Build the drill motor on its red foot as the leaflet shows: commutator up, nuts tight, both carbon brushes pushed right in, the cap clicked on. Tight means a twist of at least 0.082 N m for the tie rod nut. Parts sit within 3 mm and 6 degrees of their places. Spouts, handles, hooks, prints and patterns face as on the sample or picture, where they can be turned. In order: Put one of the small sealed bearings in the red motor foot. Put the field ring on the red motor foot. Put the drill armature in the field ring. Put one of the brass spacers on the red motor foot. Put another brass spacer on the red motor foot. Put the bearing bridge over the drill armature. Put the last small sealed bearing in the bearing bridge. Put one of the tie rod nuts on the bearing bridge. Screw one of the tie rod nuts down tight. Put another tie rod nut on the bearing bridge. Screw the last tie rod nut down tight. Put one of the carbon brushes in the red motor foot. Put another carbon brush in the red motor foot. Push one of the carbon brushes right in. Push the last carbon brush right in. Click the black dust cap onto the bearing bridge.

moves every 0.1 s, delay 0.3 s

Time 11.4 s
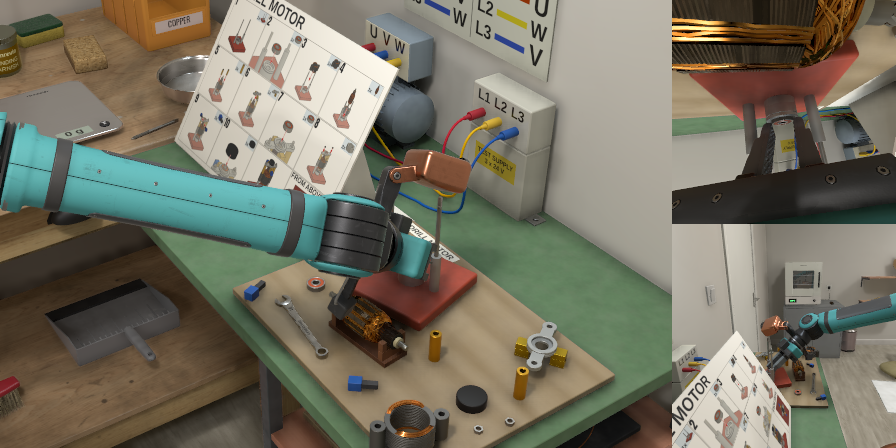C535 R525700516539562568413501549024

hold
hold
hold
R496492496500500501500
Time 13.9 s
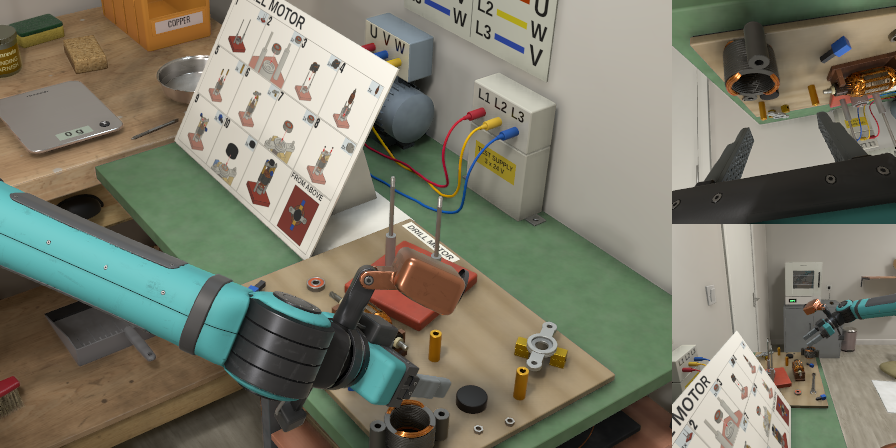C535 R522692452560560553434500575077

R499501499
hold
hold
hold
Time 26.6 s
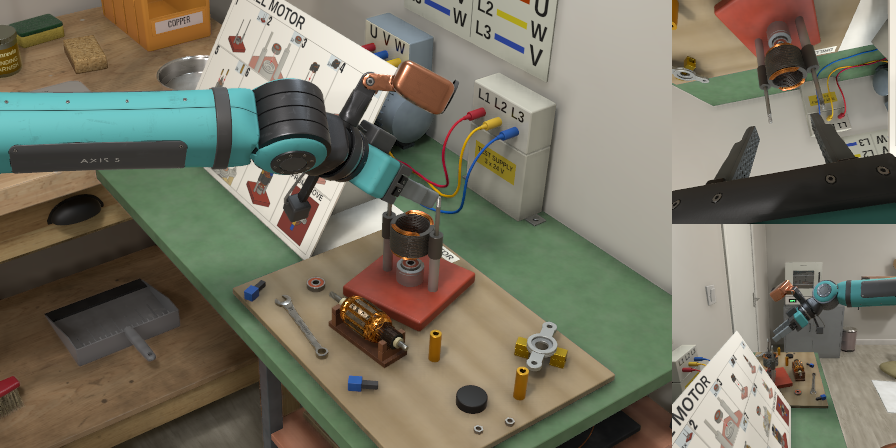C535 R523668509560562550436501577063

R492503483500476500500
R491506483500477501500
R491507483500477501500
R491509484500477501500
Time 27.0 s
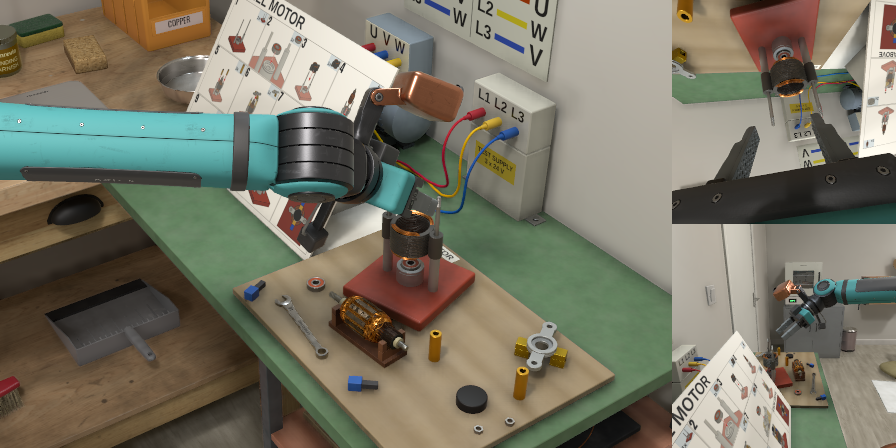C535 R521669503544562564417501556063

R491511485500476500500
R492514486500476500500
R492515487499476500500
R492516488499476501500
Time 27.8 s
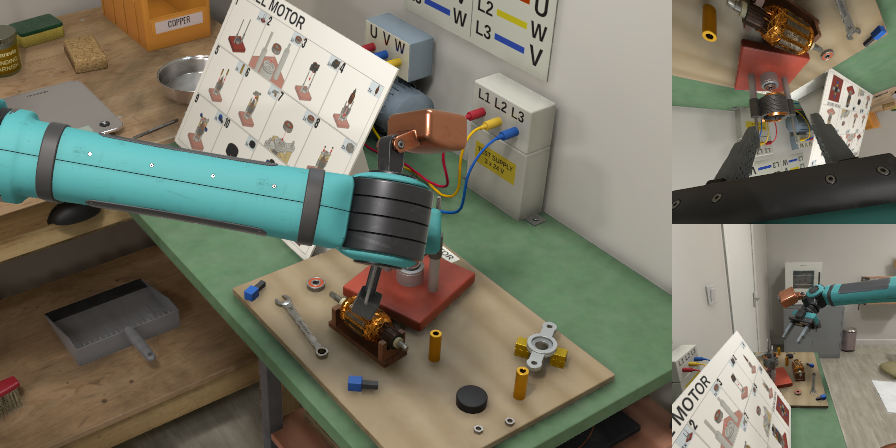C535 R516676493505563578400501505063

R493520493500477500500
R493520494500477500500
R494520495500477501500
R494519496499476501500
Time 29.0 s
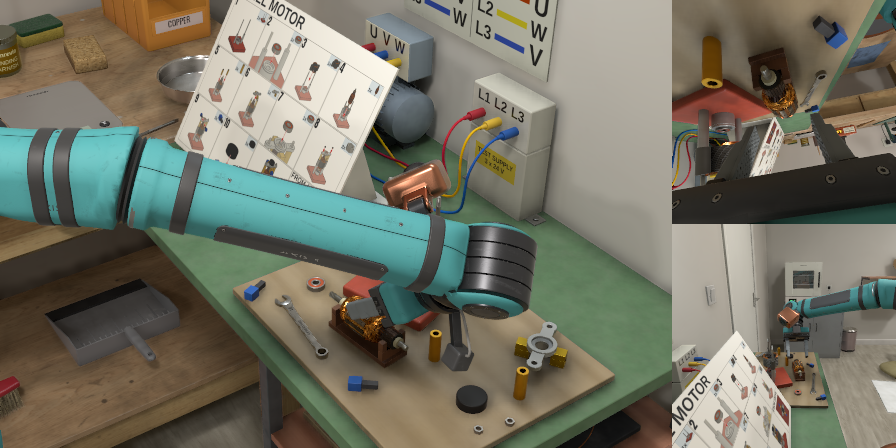C535 R511695487451564559423500436063

hold
hold
hold
R498499501
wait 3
R499498501
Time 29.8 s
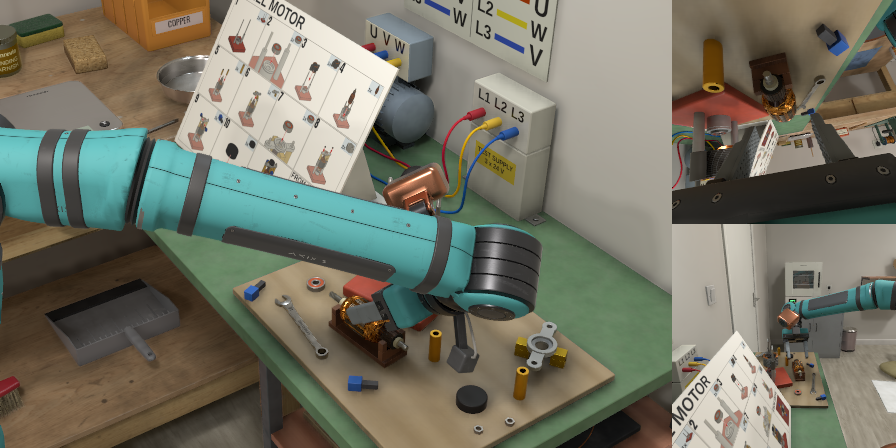C535 R511696487449564557425500433063

hold
hold
hold
hold
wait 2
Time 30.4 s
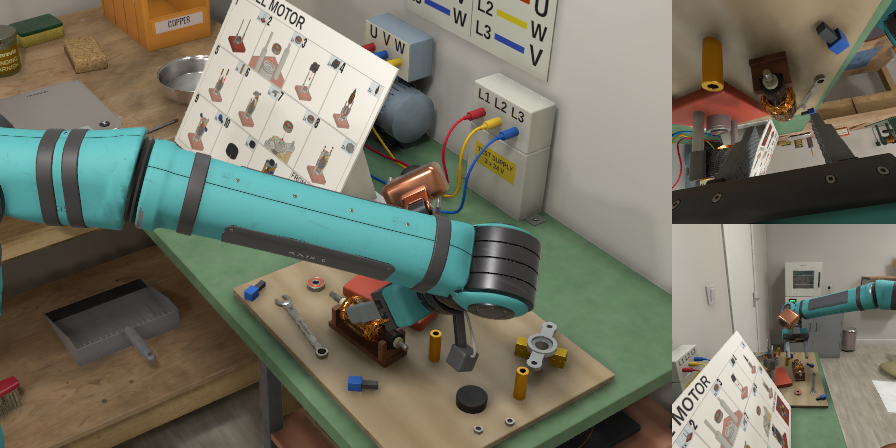C535 R511696487449564557425500433063

R498506500
R499514500
R499523500
R499526500499501499500
R499524500
R498518500
R499510501500500500500
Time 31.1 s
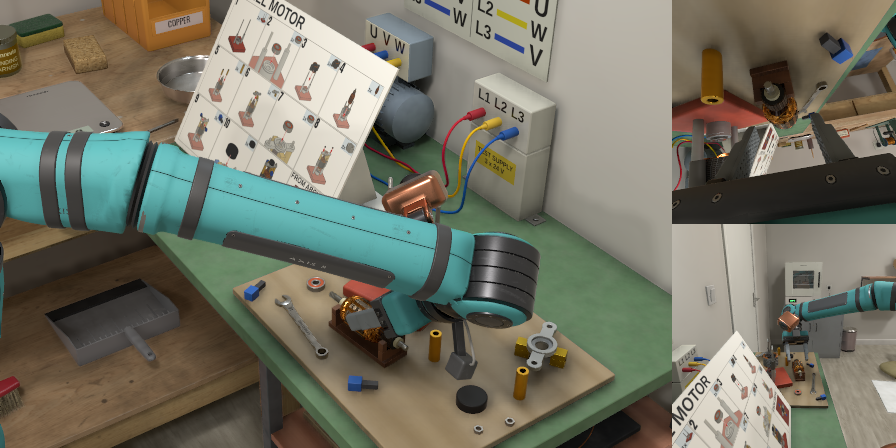C535 R511700487449564557425500433063

hold
R499500501
hold
R498499500500500500460
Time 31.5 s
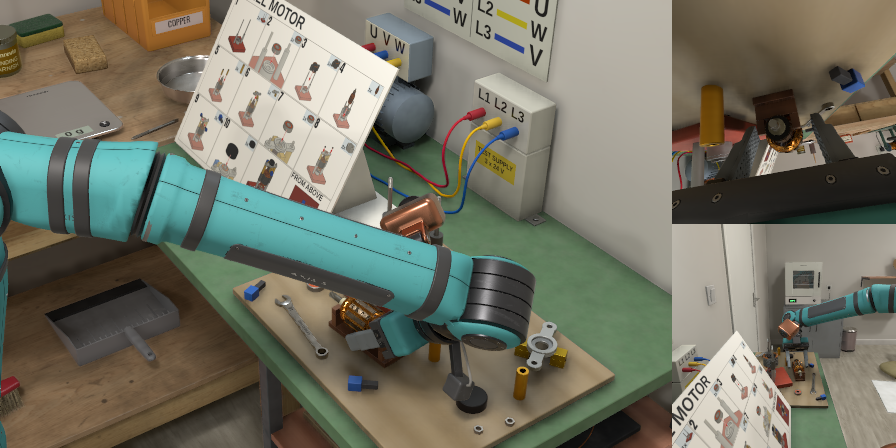C535 R511707487450565557425500434063

R499499500500500500460
R499499500500500500460
R499498500500500500460
hold
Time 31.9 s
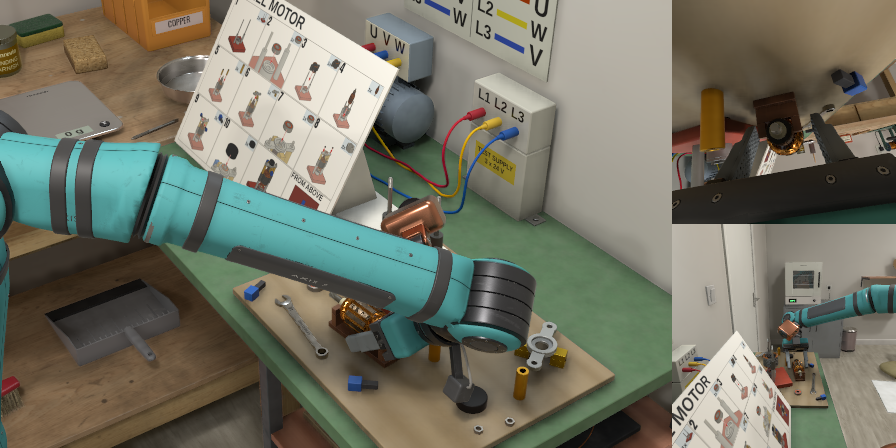C535 R511707487449564557425500434059

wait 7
R499489500
R499480500499500499500
R499472500496498496500
R500469499492496492500
R501468498488494489500
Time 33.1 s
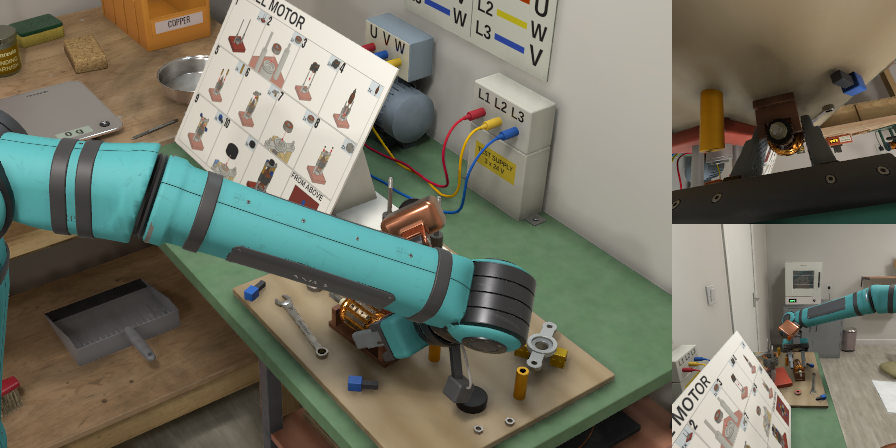C535 R511707487449564557425500434041

R502468498486494486500
R502468500485493485500
R502468500484493484500
R503468502485492483500
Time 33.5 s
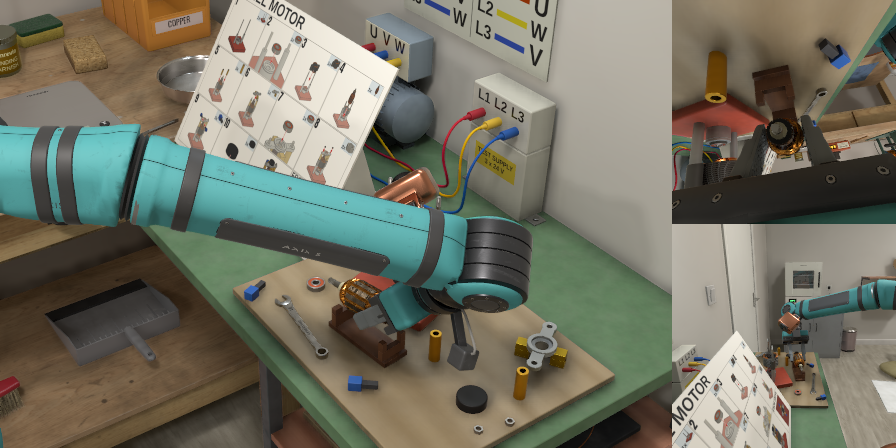C535 R511698487453572550427500431041

R504468503485492483500
R505468506486492483500
R506468507486493483500
R506469509486493482500
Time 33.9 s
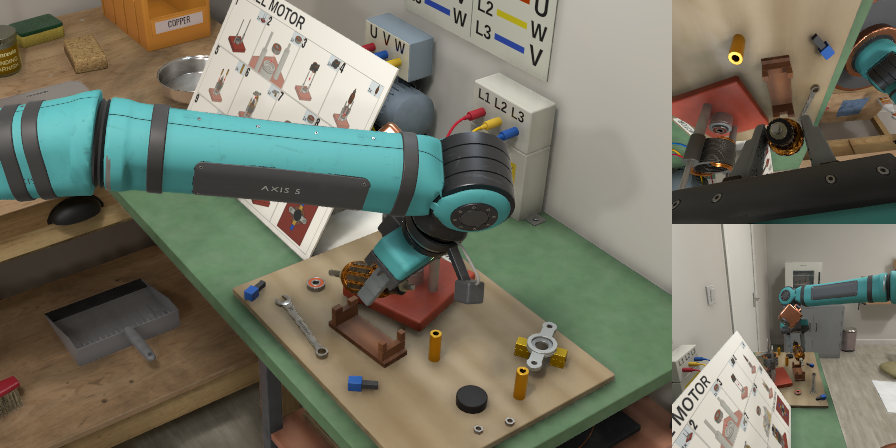C535 R512689486464588532433500425041

R506470511486493481500
R507471514487492481500
R508472517488492481500
R509474520488492481500
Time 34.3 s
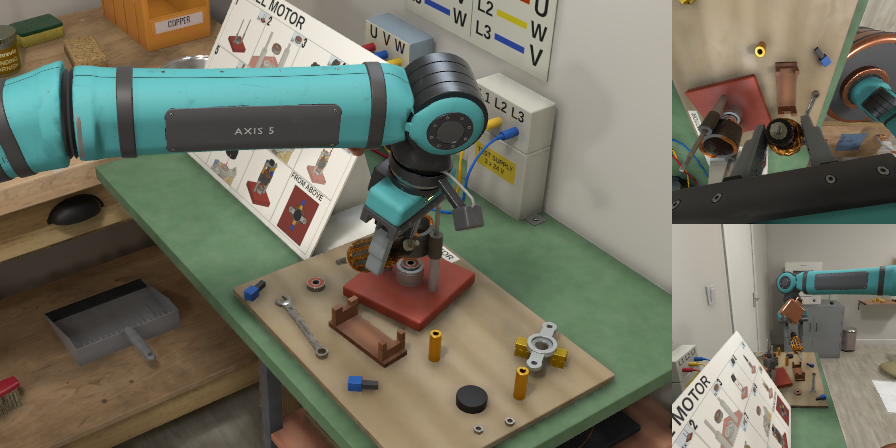C535 R515679488482597514440500420041

R510477522488493481500
R510478524488493480500
R511480525489492480500
R511481526490492479500
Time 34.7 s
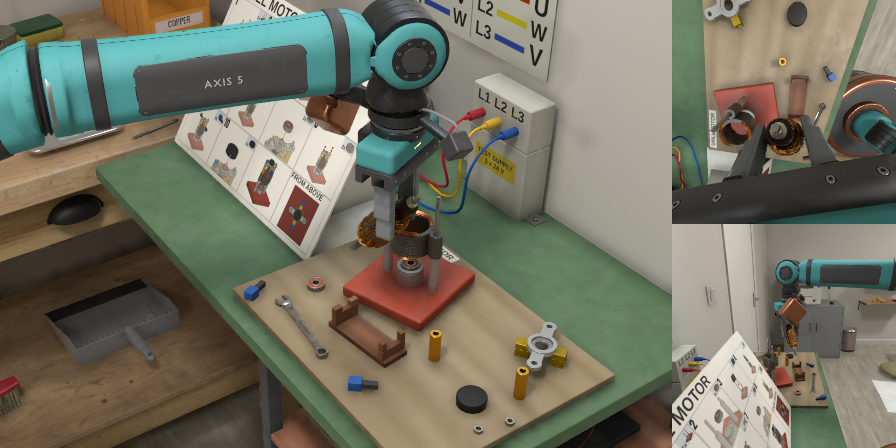C535 R518671493503600498448500415041

R511482527490492479500
R510484527491492479500
R510485527491492480500
R509490525493493482500
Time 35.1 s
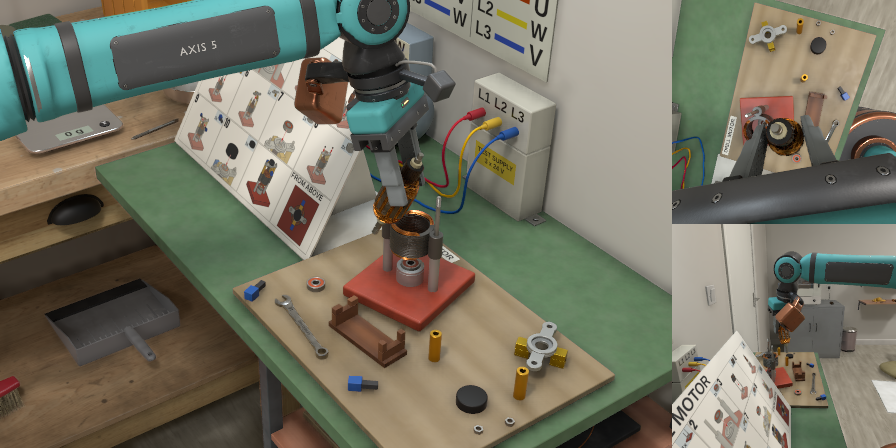C535 R521664502527595486455499411041

R508495522494494484500
R505503515496496488500
R502507508497497492500
hold
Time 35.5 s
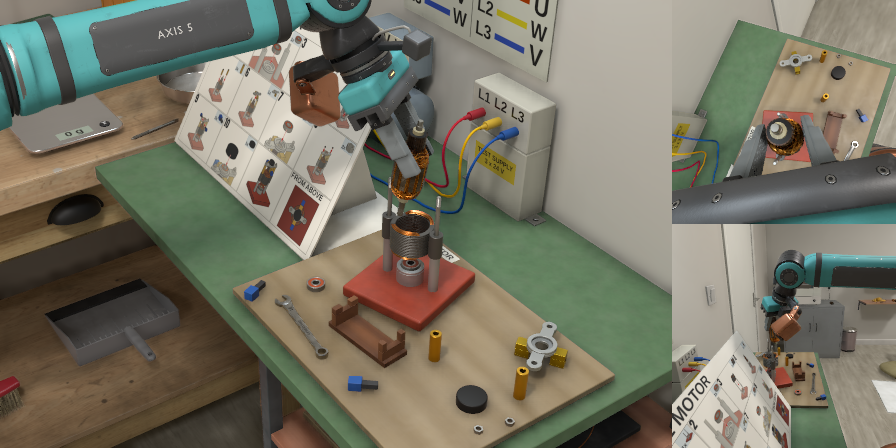C535 R525660510550584480463500407041

R499502500
hold
hold
hold
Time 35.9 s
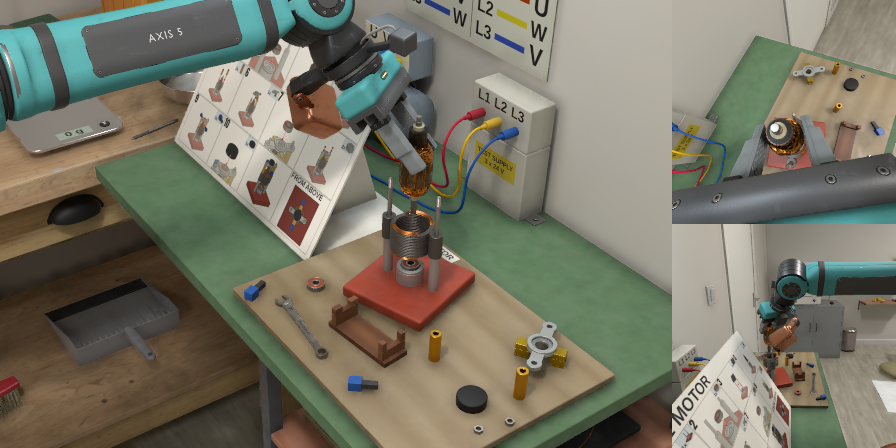C535 R527662515560577479467500406041

hold
R499498499
R499498498
hold
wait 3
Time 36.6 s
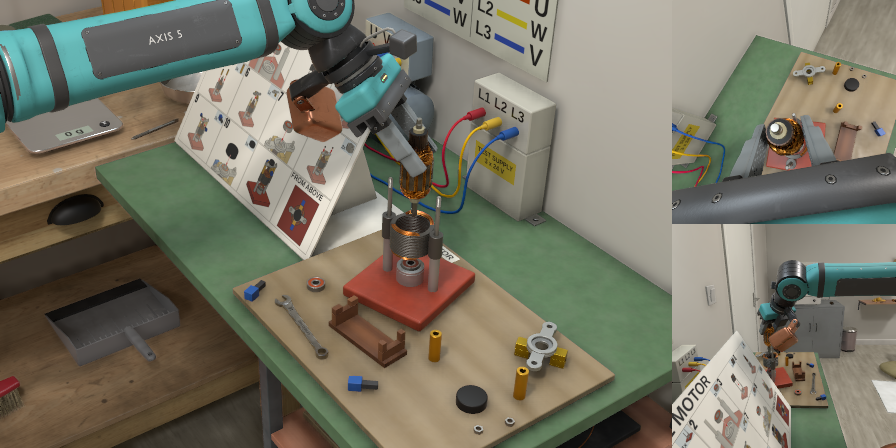C535 R527663514560577479467500406041

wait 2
R498504499500498499500
R497512499500497499500
R497520499
R497524499
R498525500
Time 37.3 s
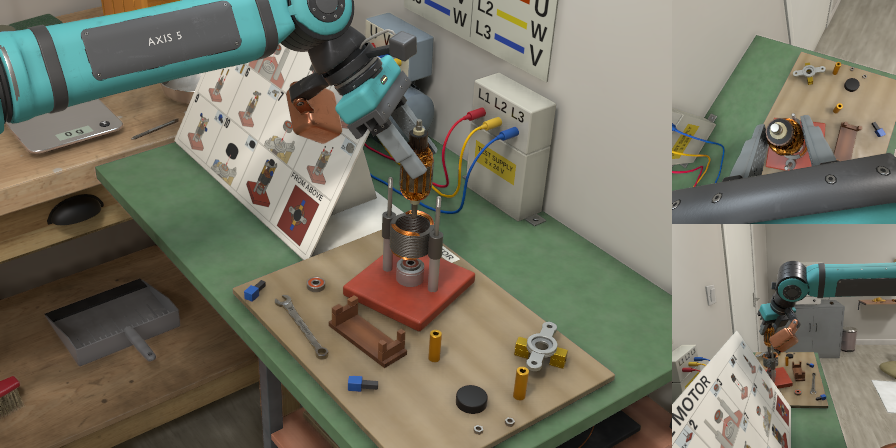C535 R527664514561577479468500405041

R498523500
R499517500
R499512500
R499506499
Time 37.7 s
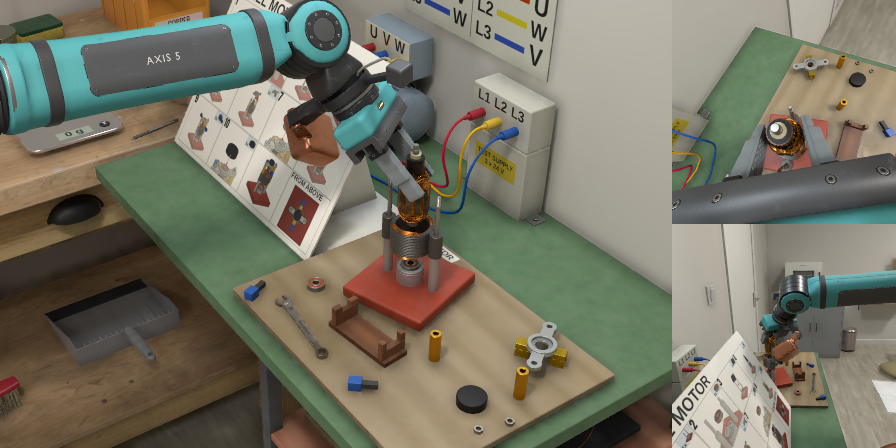C535 R527672514561576480469500405041

hold
hold
R498497500
hold
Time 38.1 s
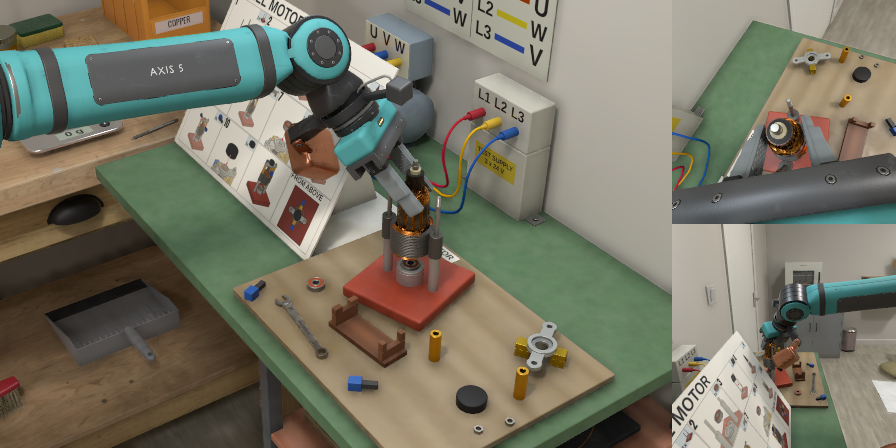C535 R527677514561577480469500405041

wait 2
R499499499
R499501499
R499503500
R499504500499499500500
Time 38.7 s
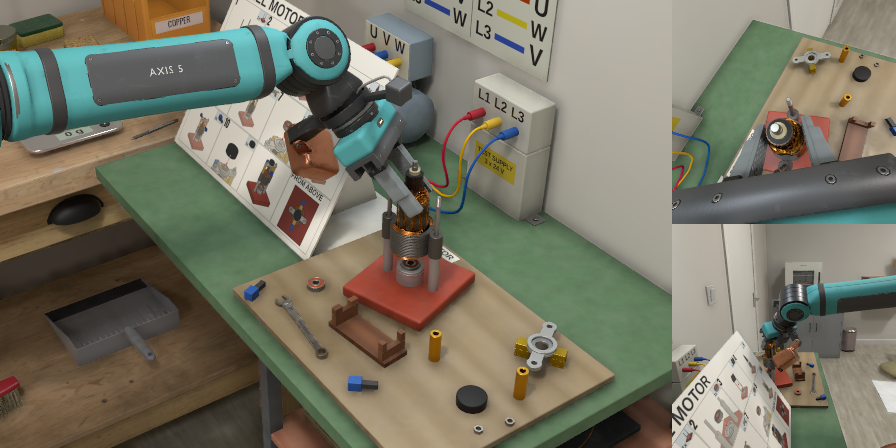C535 R526677514561577480469500405041

R499504500
R499503499
hold
R498499499
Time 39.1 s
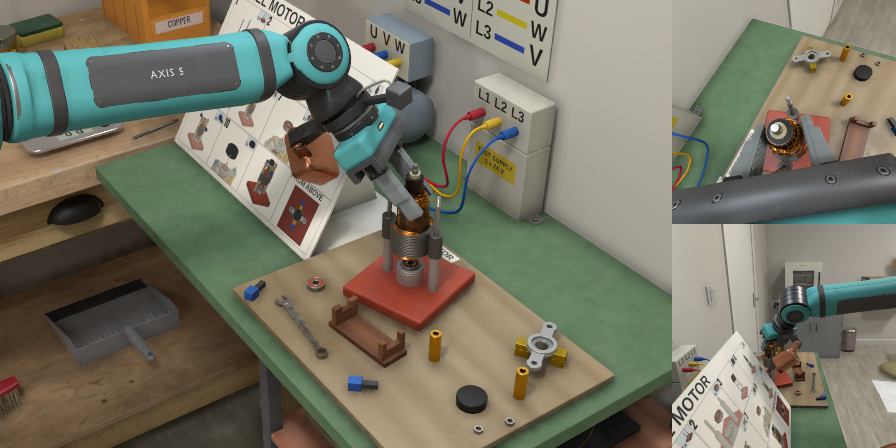C535 R527679514561577480470500405041

hold
hold
R499497500
hold
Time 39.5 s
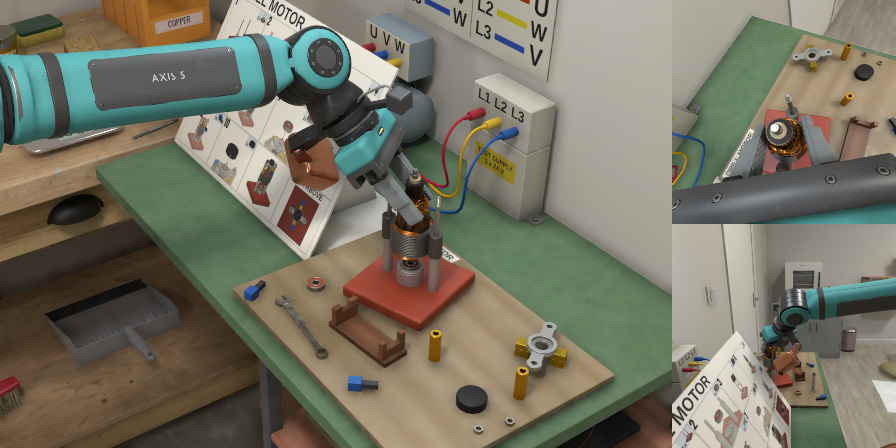C535 R527680514561576480470499405041

hold
R499498499
R500499499501501500500
R500500499
R500501500
R498500500500500499500
hold
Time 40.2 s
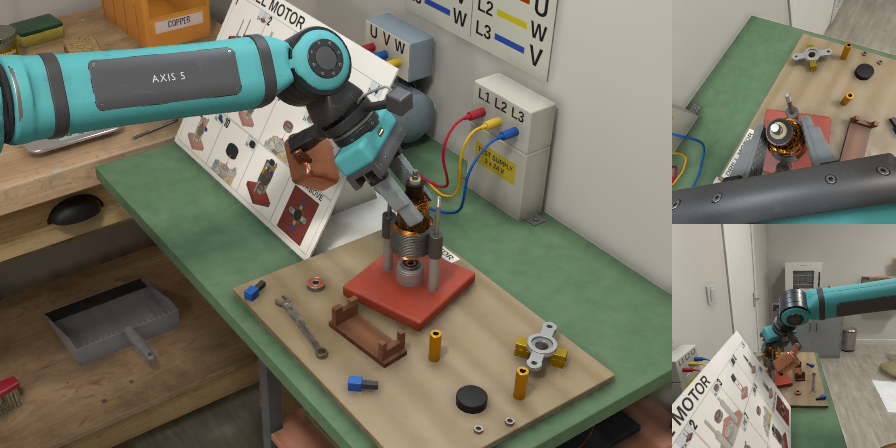C535 R527681514561577480470499405041

R497498500
R497498500
R496498501
hold
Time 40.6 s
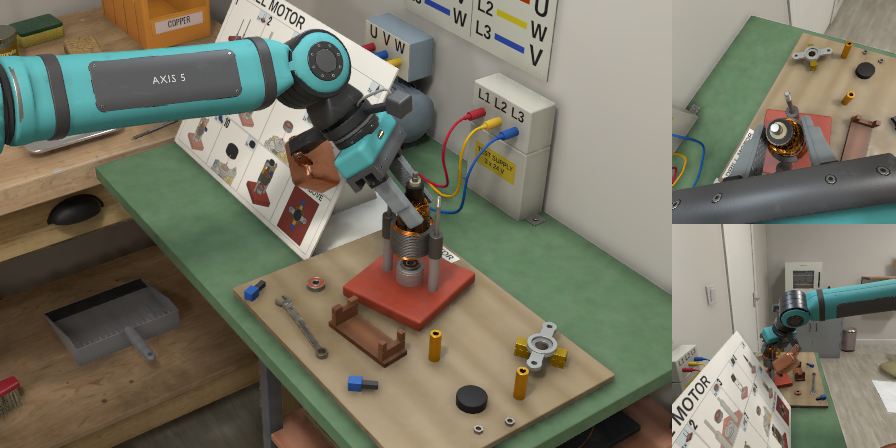C535 R527681514562576480470500405041

hold
R497498500
hold
hold
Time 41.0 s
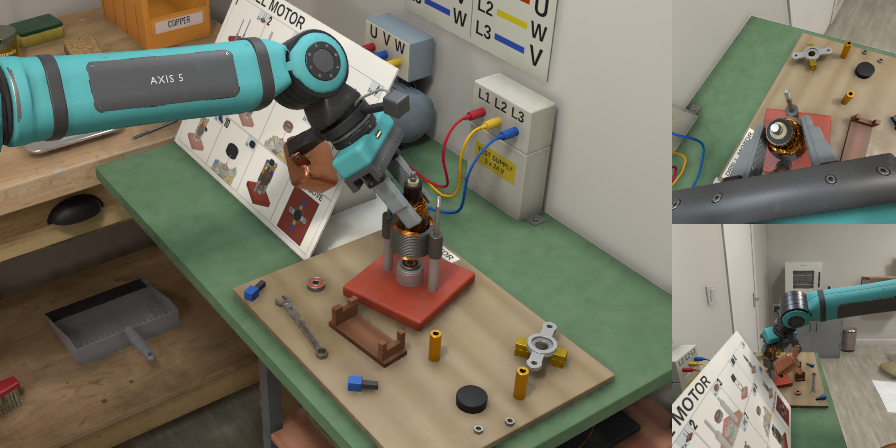C535 R526681514562576480470500405041

R499499500
R500501499
R500502499
R501504499500500501510
R500504499500500501504
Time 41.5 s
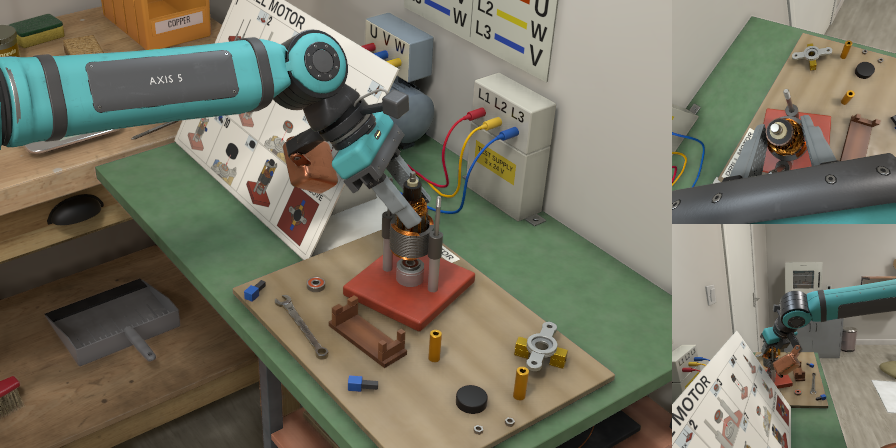C535 R526681514562576480470500405041

hold
R499496499
R499489499
R499486500
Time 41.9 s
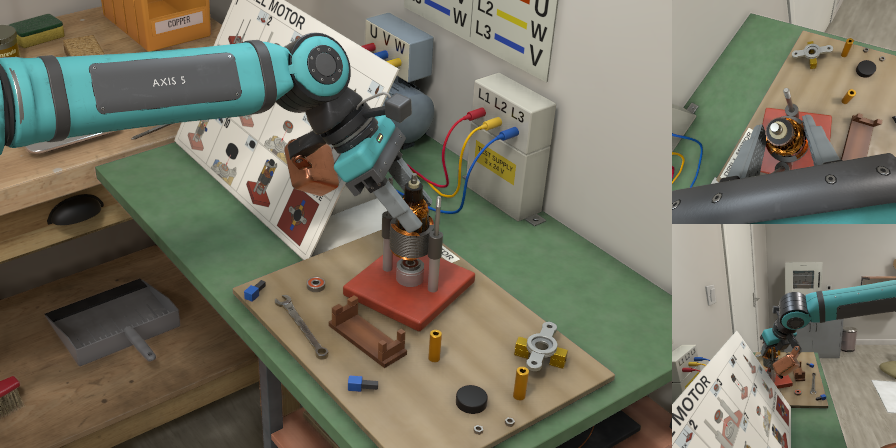C535 R527683514561577480470500405045

R499487500
hold
R499495499
hold
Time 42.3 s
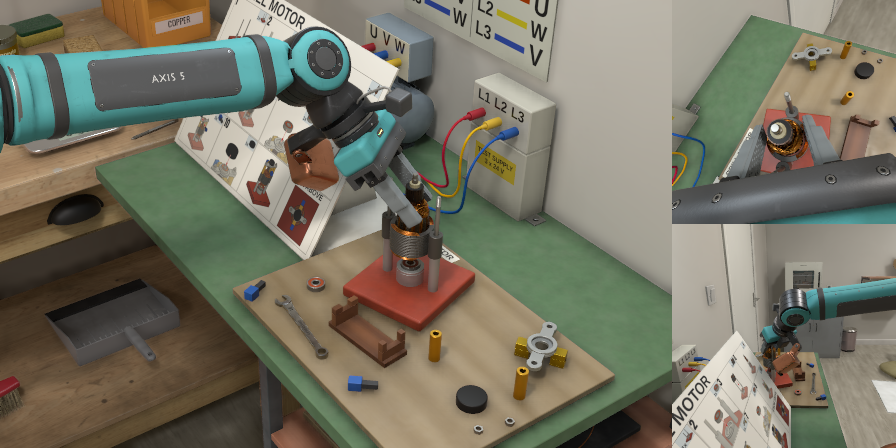C535 R526680514561577480470500405045

hold
hold
R499489500
R499481500
R499481500
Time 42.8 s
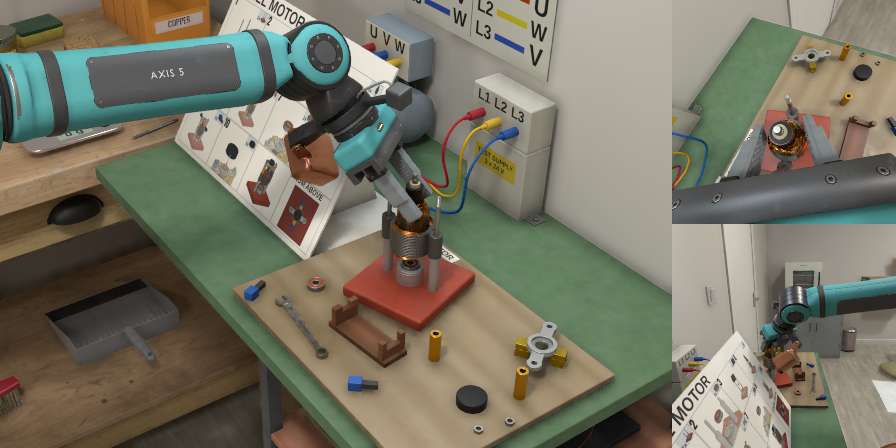C535 R526679514561577480470500405045

hold
hold
hold
R499499499500500500460
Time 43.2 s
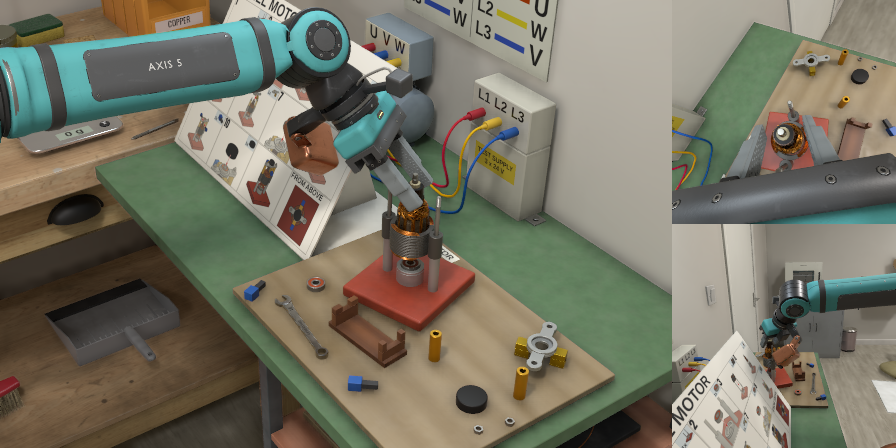C535 R526674514561577480470500405045

R499499499500500500460
R499499499500500500460
hold
R499500499
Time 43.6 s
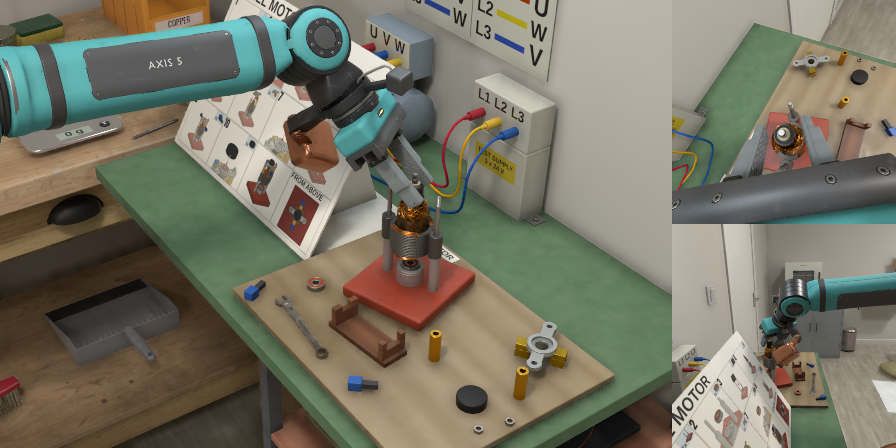C535 R526674514561577480470500405030

R500505499
R500512499
R501515500
R500514500500500501500
R500511500
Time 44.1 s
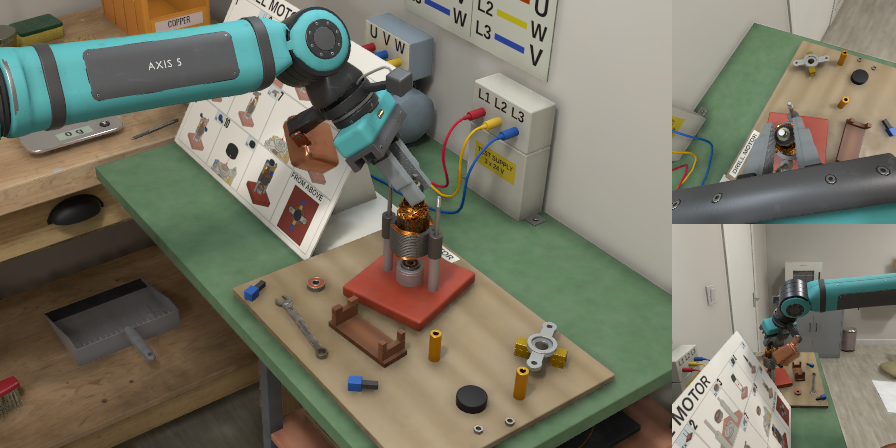C535 R526674514561577480470500405022

R500510499
R500508499
R501510499
hold
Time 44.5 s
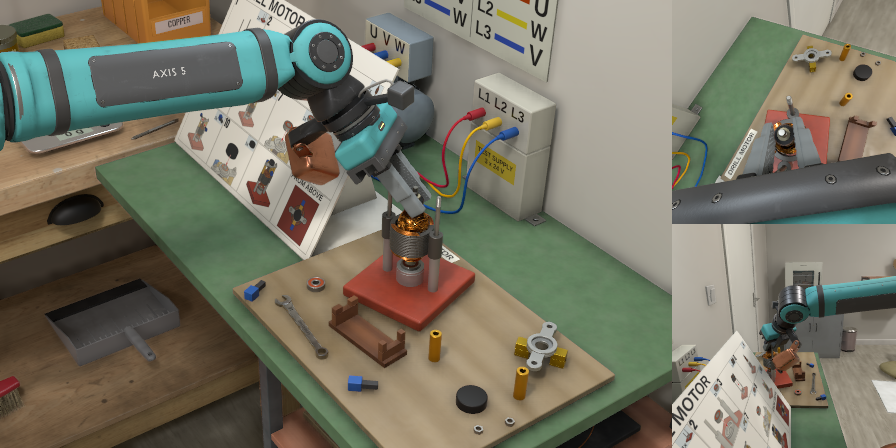C535 R527679514561577480470499405022

hold
R501508499
R501505499
R500503499
R500501499500500500510
R499500499500500500507
hold
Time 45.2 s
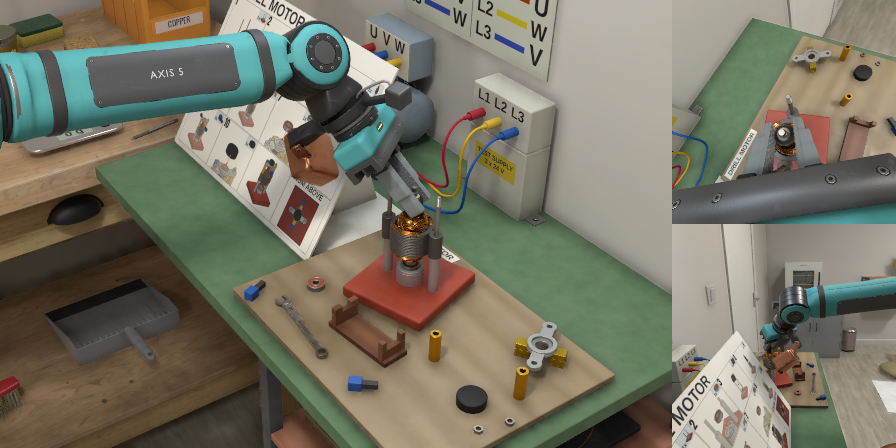C535 R526679514561576480470499405022

hold
hold
hold
R499493499501501500500
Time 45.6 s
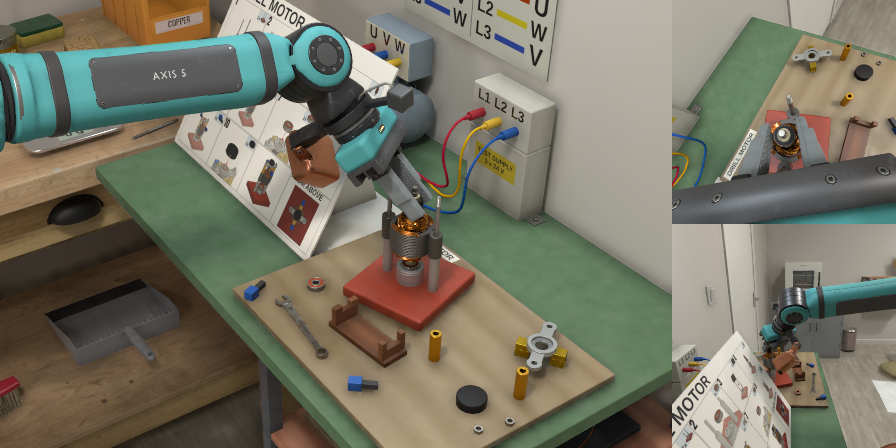C535 R527679514561577480470499405029

R499488499501504502500
R498484498502509504500
R497485498503513508500
R496485497505517509500
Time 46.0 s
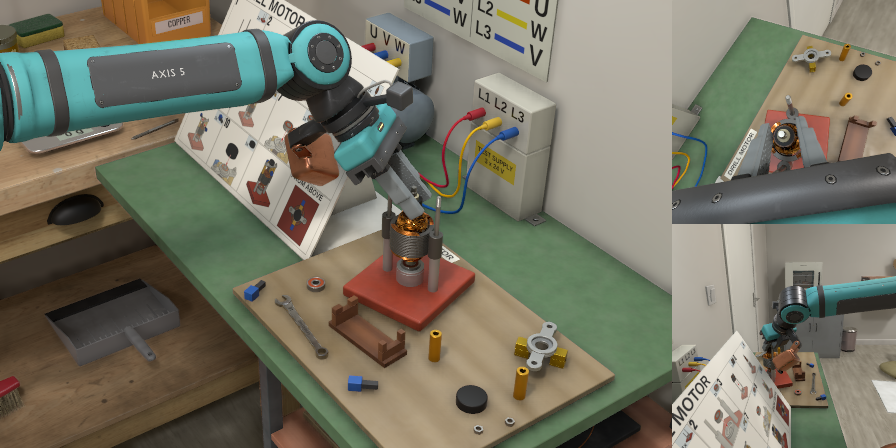C535 R526678514561577480469500405029

R496485495506520511500
R496486494506521511500
R496486492507521511500
R496488491508521510500
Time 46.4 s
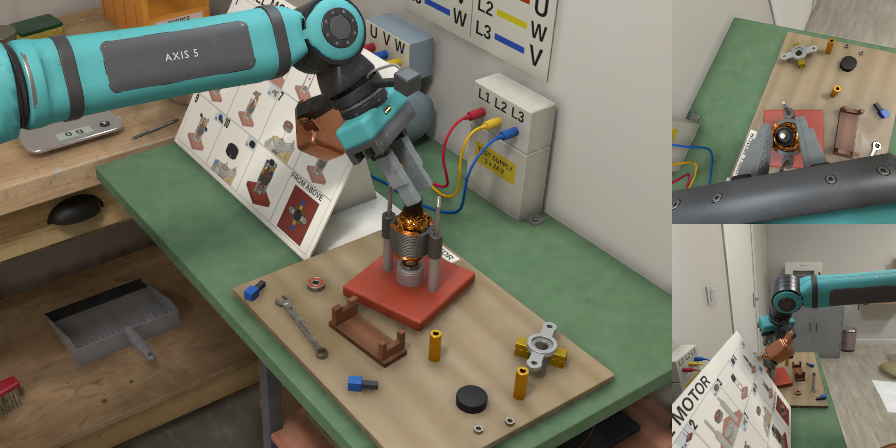C535 R526673513550583475455500411029

R496490488508521509500
R496493487509521509500
R497497486509521509500
R497499485510521508500
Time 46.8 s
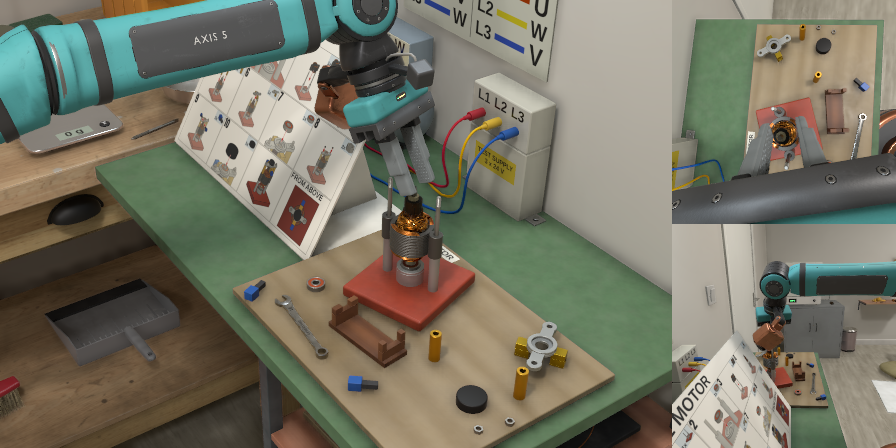C535 R525669511533590472435500424029

R497501485510521507505
R497503485511521506500
R497504486511520506500
R498505487512520505500
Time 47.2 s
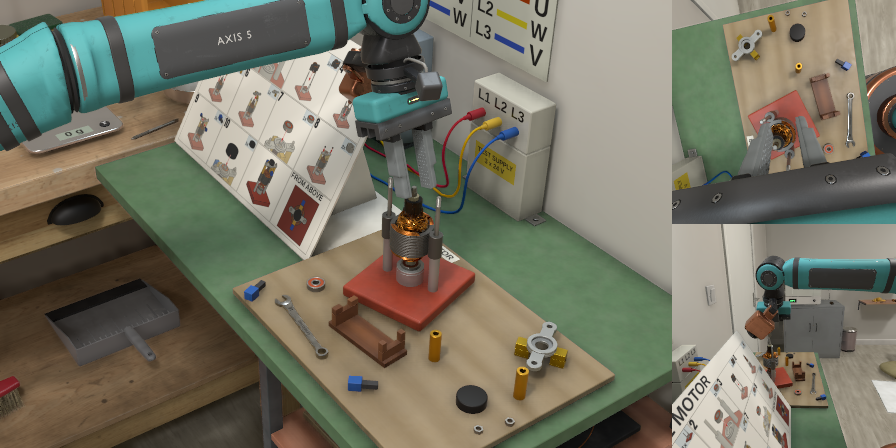C535 R524668506517596476418500442029

R499505488512520505500
R499506489512521504500
R499506489512521503500
R499507489512521502500
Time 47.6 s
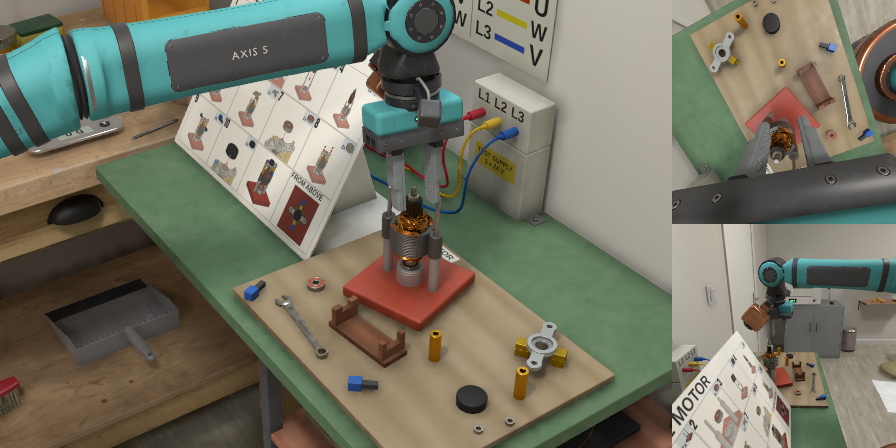C535 R524670502506599486407500463034

R499507489513521501500
R500507489513520500500
R500507490513520499500
R501507490513520499500
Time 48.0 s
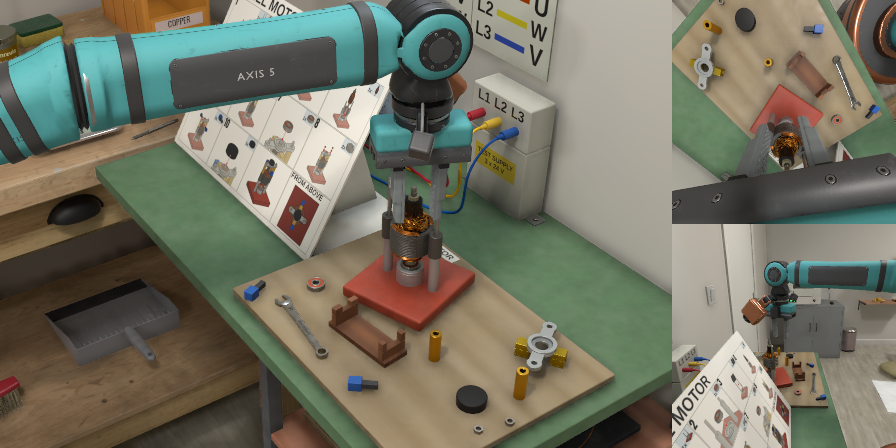C535 R524673498500600500401500487034

R501508490512521498500
R502508490512521498500
R501508490512521497500
R502508490512521496500
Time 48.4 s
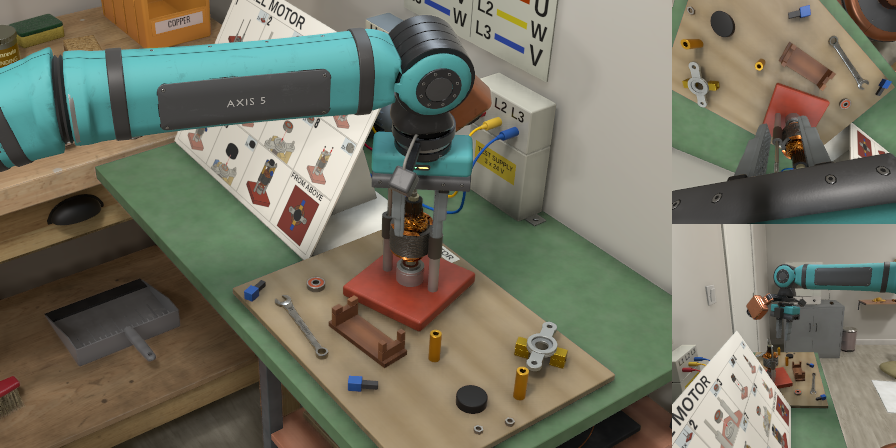C535 R524675495502599515401500511034

R502509491512520495500
R502509491512520494500
R503509491511520493500
R503509491511521492500
